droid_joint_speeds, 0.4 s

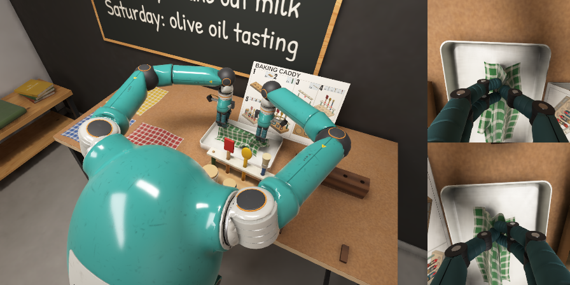R joints 104 46 -74 83 91 -89 -123, 554 -93 86, -1 0 -100, -100 -4 1, 0, tips 0 -7 144, 12 1 145, -12 2 146. L joints 106 46 -77 83 -87 87 62, 556 90 86, 0 0 -100, 100 3 0, 0, tips 0 10 145, 12 -4 146, -12 -3 146. Torso joints 420. Base. Camera -202 -295 828, 61 35 -71, 50 -87 0

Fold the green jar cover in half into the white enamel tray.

[0.07, 0.03, 0.05, 0.03, 0.02, -0.06, 0.02, 1.00, 0.000, 0.000, 0.000, 0.000, 0.000, 0.000, 0.000, 0.000, 0.000, 0.07, 0.04, 0.04, 0.05, 0.03, 0.05, 0.05, 1.00, 0.000, 0.000, 0.000, 0.000, 0.000, 0.000, 0.000, 0.000, 0.000, 0.000, 0.000, 0.000, 0.000]
